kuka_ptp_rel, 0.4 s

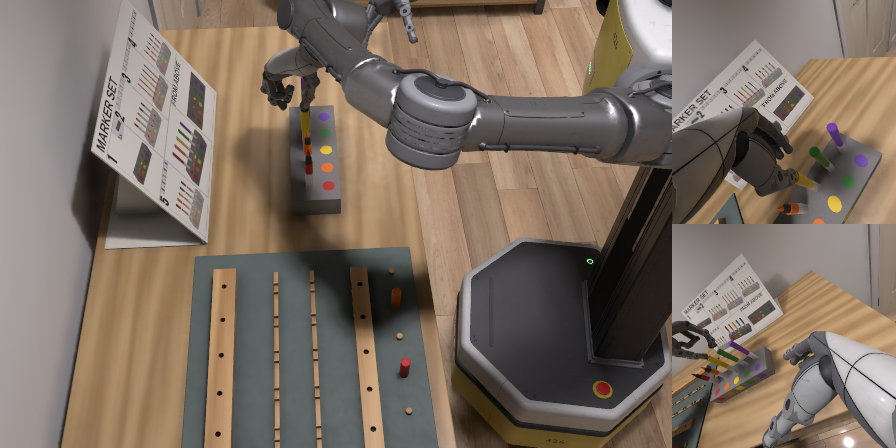R joints 30 81 -40 117 -87 28 -103, 524 -188 140, -2 91 -43, 91 -16 -38, 104, tips 9 -10 133, 25 112 135, 6 113 135, -11 113 131. L joints 99 49 -90 88 -100 59 -125, 675 59 172, -6 1 -100, -98 19 6, 22, tips 16 -32 133, 26 -71 136, 7 -71 135, -11 -43 71. Torso joints 660. Base. Camera 460 1104 1145, 8 -62 -78, -99 -13 0

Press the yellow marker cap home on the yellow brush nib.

R: PTP_REL {A1 0.18, A2 -0.10, A3 -0.03, A4 -0.12, A5 0.03, A6 0.17, A7 0.04}
L: PTP_REL {A1 0.90, A2 0.17, A3 -0.78, A4 -0.07, A5 0.96, A6 -0.32, A7 -0.25}
L: GRIP(25.4)
L: SET_thumb({thumb_x -0.4, thumb_y 0.6, thumb_z 1.0})
SET_torso({t1 -0.8})
